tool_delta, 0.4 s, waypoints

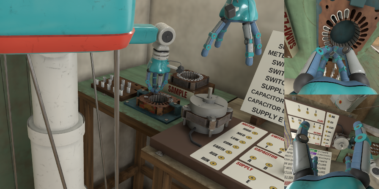R 230 212 779, 0 100 0, -28 0 96, 126, tips 0 -73 123, 72 0 123, 0 72 123, -72 0 123. L 78 478 1157, -5 100 2, 20 3 -98, 7, tips 0 9 122, 5 0 122, 0 -11 123, -9 0 123. Base. Camera 534, 2 40 92, 100 -6 0

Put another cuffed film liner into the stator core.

R499501500500500500500 L499500499500499499502t500502500i502500500m500498500r498500500 B500500500
